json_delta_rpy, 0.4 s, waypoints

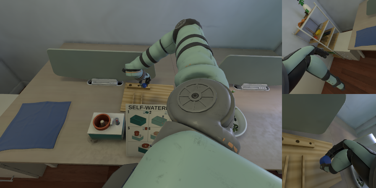R 369 -550 916, 0 0 -100, -18 -98 0, 22, tips 13 20 104, 16 55 105, 3 55 105. L 385 410 1392, 0 1 -100, -100 0 0, 81, tips 13 10 103, 18 -89 104, 3 -90 105. Base. Head -54 48. Camera 55 -64 1482, 38 -54 -75, -81 -59 3

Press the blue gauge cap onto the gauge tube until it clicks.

{"right": {"position": {"x": 49.9, "y": 140.0, "z": 0.0}, "rotation": {"roll": 0.2, "pitch": 0.1, "yaw": 0.1}, "grip": 0.09, "thumb": {"thumb_x": 2.9, "thumb_y": 28.7, "thumb_z": -10.9}, "index": {"index_x": 0.5, "index_y": -18.8, "index_z": -7.0}, "middle": {"middle_x": 0.8, "middle_y": -9.3, "middle_z": -3.8}}, "left": {"position": {"x": 0.0, "y": 0.5, "z": 0.1}, "rotation": {"roll": -0.1, "pitch": 0.0, "yaw": 0.0}}, "head": {"pan": 0.1, "tilt": 0.0}}
